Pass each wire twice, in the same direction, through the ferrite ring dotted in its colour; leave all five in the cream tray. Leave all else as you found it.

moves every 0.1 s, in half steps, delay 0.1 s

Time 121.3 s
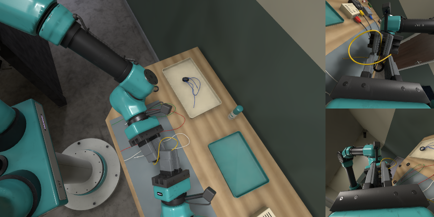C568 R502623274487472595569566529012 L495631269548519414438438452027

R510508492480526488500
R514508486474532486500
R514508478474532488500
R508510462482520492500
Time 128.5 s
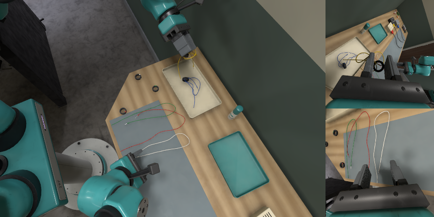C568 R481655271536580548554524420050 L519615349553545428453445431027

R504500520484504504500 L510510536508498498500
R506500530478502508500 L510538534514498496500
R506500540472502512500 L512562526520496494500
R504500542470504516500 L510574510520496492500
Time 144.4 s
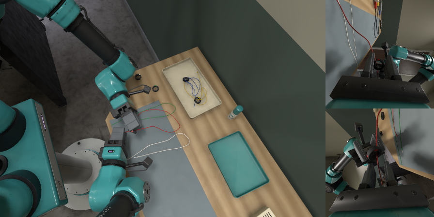C568 R462648294499529596502596471021 L476646295551512415490403480027

hold
hold
hold
hold
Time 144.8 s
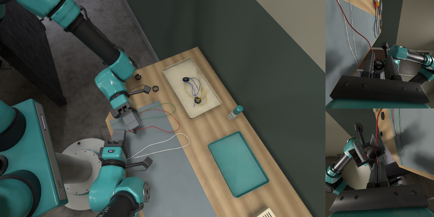C568 R462647294499529596502596471000 L476646295551512415490403480027

hold
R492498500502494488500 L500494504510504500500
R484498498506488476500 L500486506522508502500
R478498496510482470500 L500480508530508504500
R478502494510480466500 L500480510534510504500
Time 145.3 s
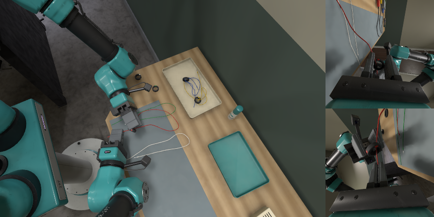C568 R459647294496526596515595474000 L476644296547522415489405470027

R480504492510480464500 L500478510536512502500
R482508492512478464500 L500478510538512502500
R488512492512478464500 L500478510538510504500
R494516492510480464500 L500478510536510504500
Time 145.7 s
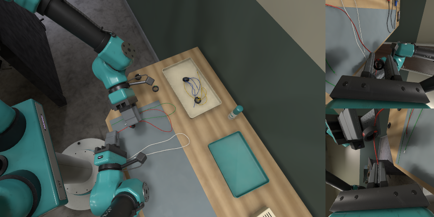C568 R455648292487520597544589487000 L476639298539545420487416446027

R498518490510480464500 L500478510534510504500
R500518490510480466500 L500480510534510504500
R506518492510482468500 L500482508532510502500
R508518496508484472514 L500486506528508502500
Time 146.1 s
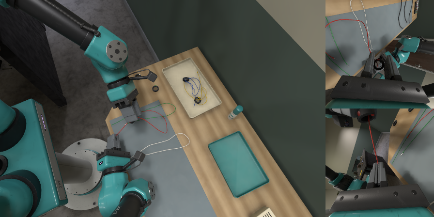C568 R455652290477517596567574502000 L476634300532565432484432428027

R504510498504490484500 L500492504518504502500
hold
R500500500
hold
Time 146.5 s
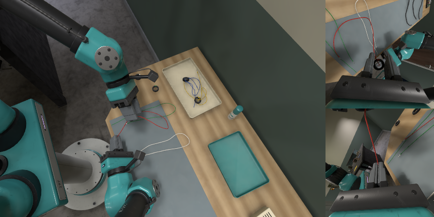C568 R456654289473517595574567509000 L476633301530573438483441422027

hold
R504496498502502500514
R522482486504502500500
R542466478510502498500
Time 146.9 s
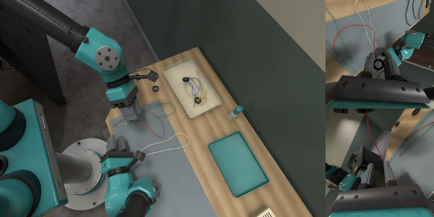C568 R456653289474516595574567509027 L476633301530573438483440422027

R556456496520506496500
R558456520528508494500
R562454530534508494500
R558458530532508494500
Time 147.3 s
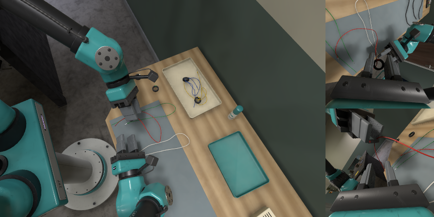C568 R469644290478501598577562516028 L476633301530573438483440422027

R536476518520506496500
R512492506
hold
hold
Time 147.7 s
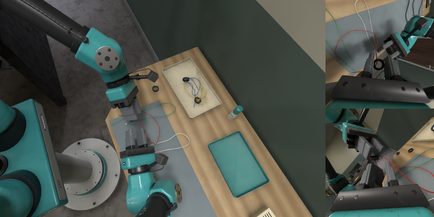C568 R475639293482490598579558521028 L476633301530573438483440422027

hold
hold
hold
hold
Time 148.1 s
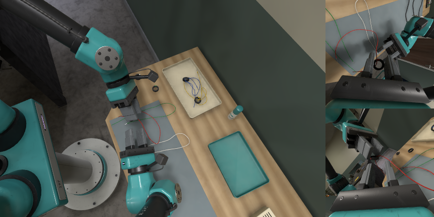C568 R475639293482490598579558521028 L476633301530573438483440422027

hold
hold
hold
hold
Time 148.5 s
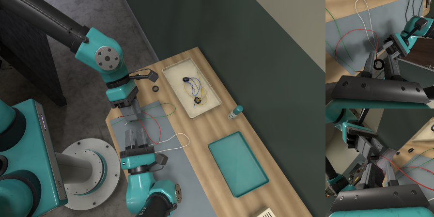C568 R475639293482490598579558521028 L476633301530573438483440422027

R492500512506514504500
R482500522512526510500
R478500522514530512500
R480500520516530512500
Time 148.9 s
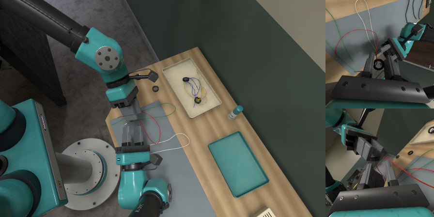C568 R472639296495484599578561514028 L476633301530573438483440422027

R480500520514530512500
R480500522514530512500
R478502522514530510500
R482502524514528510500
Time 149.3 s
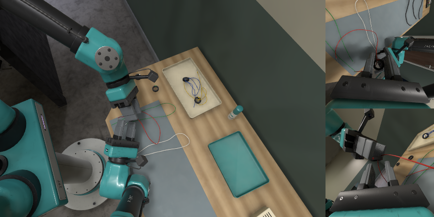C568 R468639301519474595575567503028 L476633301530573438483440422027

R490498528510520508500
R498498528
R500498518502502500500
hold
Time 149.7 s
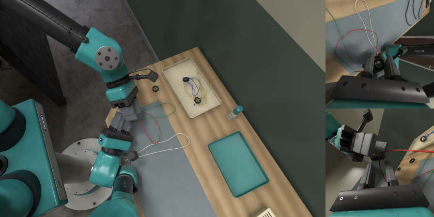C568 R466639307531470590572570498028 L476633301530573438483440422027

hold
R500500500500500500472
hold
hold
hold
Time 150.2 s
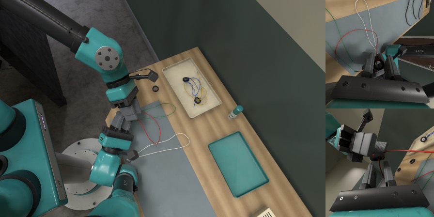C568 R466639307532469590572570498017 L476633301530573438483440422027

hold
hold
hold
hold
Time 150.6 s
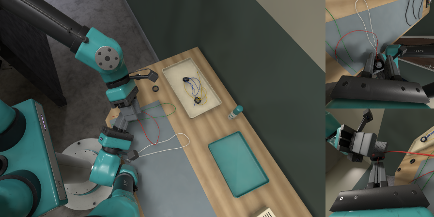C568 R466639307532469590572570498000 L476633301530573438483440422027

hold
hold
R490508482494494504500
R480516462488486508500
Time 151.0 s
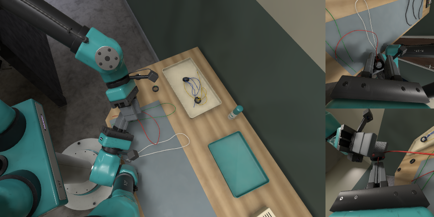C568 R466639307532469590572570498000 L476633301530573438483440422027

R476518454484484508500
R476518454484482508500
R478518454486484508500
R478518456486484508500
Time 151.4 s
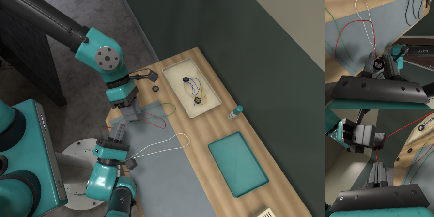C568 R461643298522481596568574499000 L476633301530573438483440422027

R476520456484484508500
R476518454484484508500
R476518454484484508500
R476518452484482508500
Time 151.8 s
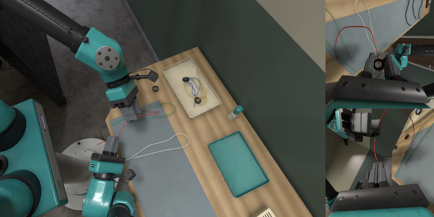C568 R456647288512493599563578498000 L476633301530573438483440422027

R478518454486482510500
R476518454486484510500
R476518454484484508500
R476518454484482508500
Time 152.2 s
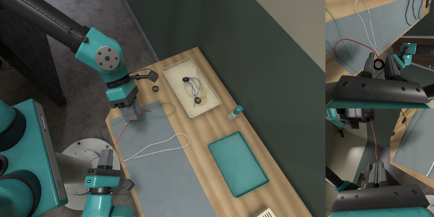C568 R451651277499504600558582497000 L476633301530573438483440422027

R478518454486484508500
R476518454486484508500
R476518454484484508500
R476518454484484508500
